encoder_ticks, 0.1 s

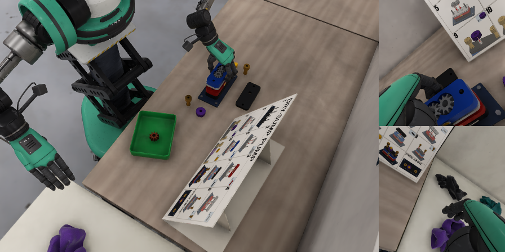R joints 17 72 32 107 75 -93 7, 462 -480 207, 0 0 -100, 100 0 0, 96, tips 15 -12 123, 21 106 124, 4 106 125, -13 107 122, -28 104 102. L joints 104 53 -91 122 54 -84 83, 523 145 80, 1 0 -100, -98 -20 -1, 48, tips 14 -16 124, 23 -79 125, 6 -79 125, -10 -43 56, -22 -42 51. Torso joints 179. Base. Camera 953 -508 997, -34 39 -86, 74 67 1
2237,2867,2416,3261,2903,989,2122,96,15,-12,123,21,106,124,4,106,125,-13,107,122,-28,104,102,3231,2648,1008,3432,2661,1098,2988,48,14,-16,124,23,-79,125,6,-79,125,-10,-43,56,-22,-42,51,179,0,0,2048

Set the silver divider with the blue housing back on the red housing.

2236,2866,2418,3262,2902,988,2122,96,15,-12,123,21,106,124,4,106,125,-13,107,122,-28,104,102,3224,2648,1005,3432,2653,1103,2991,33,16,-48,115,23,-62,122,6,-64,121,-11,-42,56,-21,-41,52,179,0,0,2048
